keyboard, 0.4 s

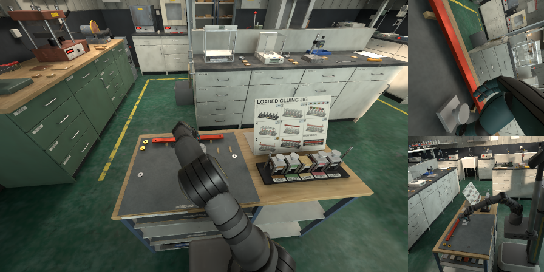R -31 557 569, 41 91 4, -9 0 100, 55, tips 13 5 104, 18 73 105, 3 74 105. Base. Camera 632, 0 67 75, 100 0 0

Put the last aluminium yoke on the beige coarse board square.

> d8 f1 w3 k1 e2 j16
